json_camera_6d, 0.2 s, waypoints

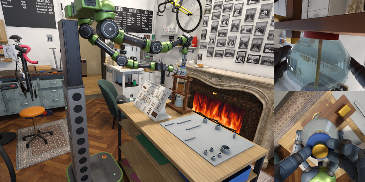R 433 -256 1459, -1 95 30, -17 30 -94, 23, tips 0 -21 145, 12 19 146, -12 19 147. L 430 -180 1484, 93 30 -19, 28 -29 92, 80, tips 0 48 145, 12 -49 146, -12 -48 146. Base. Camera 657, 2 -95 -31
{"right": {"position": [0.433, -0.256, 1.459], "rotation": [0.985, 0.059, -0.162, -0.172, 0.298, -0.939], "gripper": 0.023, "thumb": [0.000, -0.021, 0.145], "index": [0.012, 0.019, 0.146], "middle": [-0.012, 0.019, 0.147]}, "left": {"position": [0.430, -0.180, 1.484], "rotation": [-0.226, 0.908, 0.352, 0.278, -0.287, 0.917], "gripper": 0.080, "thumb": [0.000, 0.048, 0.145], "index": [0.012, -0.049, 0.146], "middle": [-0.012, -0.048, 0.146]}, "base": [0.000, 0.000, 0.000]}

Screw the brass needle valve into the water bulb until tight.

{"right": {"position": [0.433, -0.257, 1.460], "rotation": [0.999, 0.003, 0.033, 0.030, 0.322, -0.946], "gripper": 0.022, "thumb": [0.000, -0.019, 0.145], "index": [0.012, 0.018, 0.146], "middle": [-0.012, 0.017, 0.146]}, "left": {"position": [0.430, -0.180, 1.484], "rotation": [-0.225, 0.908, 0.353, 0.278, -0.287, 0.917], "gripper": 0.065, "thumb": [0.000, 0.027, 0.143], "index": [0.012, -0.030, 0.145], "middle": [-0.012, -0.030, 0.145]}, "base": [0.000, 0.000, 0.000]}
